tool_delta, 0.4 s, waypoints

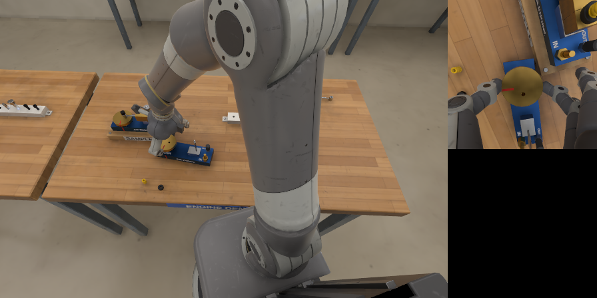R -206 651 443, -18 98 10, 38 -2 92, 65, tips 0 -45 176, 30 97 176, 0 43 178, -30 100 175. Base. Camera 720, 0 85 53, 100 0 0

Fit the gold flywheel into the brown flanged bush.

R496499516500500499486t500521496i500500500m500469493r500500500
